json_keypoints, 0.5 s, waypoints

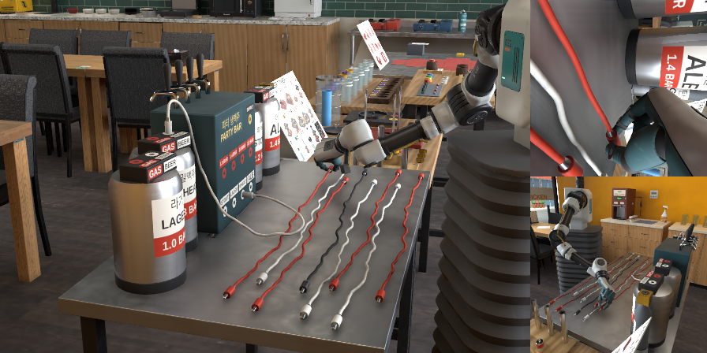R 293 -706 35, -29 -65 -70, 91 -41 0, 3, tips 15 34 124, 16 60 126, 7 44 65, -10 41 58, -21 41 52. Base. Camera 667 1258 630, -8 -95 -30, -100 9 0
{"arm": {"points": [328.0, -627.9, 119.2, 282.7, -701.5, 35.3, 303.7, -711.0, 35.4], "thumb": [14.6, 34.0, 124.4], "index": [16.1, 60.5, 125.8], "middle": [6.5, 43.7, 65.2], "ring": [-9.8, 41.1, 57.7], "little": [-21.4, 40.7, 51.8]}, "base": [0.0, 0.0, 0.000]}

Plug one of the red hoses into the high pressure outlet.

{"arm": {"points": [339.1, -622.4, 149.2, 290.4, -700.1, 71.2, 308.7, -708.2, 70.3], "thumb": [16.2, 43.6, 121.9], "index": [17.1, 51.5, 122.8], "middle": [6.5, 44.7, 63.9], "ring": [-10.3, 42.3, 56.6], "little": [-21.5, 41.8, 51.6]}}
